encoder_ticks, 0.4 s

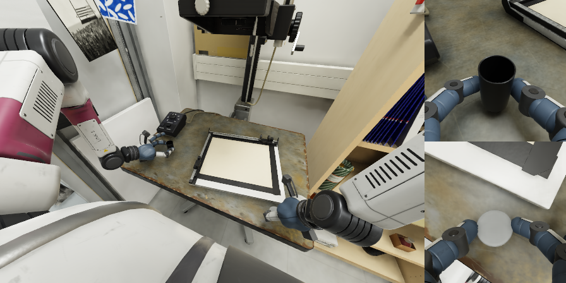R joints 136 -1 22 137 13 28 51, 409 -79 33, 34 25 -91, 63 -78 3, 30, tips 0 -25 145, 23 77 146, 0 22 146, -23 77 146. L joints 125 42 -23 112 109 -68 -94, 514 420 42, 85 -37 -38, -43 -90 -8, 24, tips 0 22 144, 23 -77 145, 0 -19 146, -23 -77 145. Torso joints 220. Camera 144 33 510, 69 30 -66, 40 -92 0
3599,2031,2302,3612,2200,2363,2624,30,0,-25,145,23,77,146,0,22,146,-23,77,146,3475,2524,1788,3322,3292,1270,978,24,0,22,144,23,-77,145,0,-19,146,-23,-77,145,220

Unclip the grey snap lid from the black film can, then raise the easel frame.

3573,2012,2293,3604,2217,2386,2631,14,0,-11,140,23,78,145,0,0,138,-23,78,145,3441,2538,1814,3304,3308,1271,966,8,0,1,136,23,-78,145,0,11,131,-23,-78,145,220
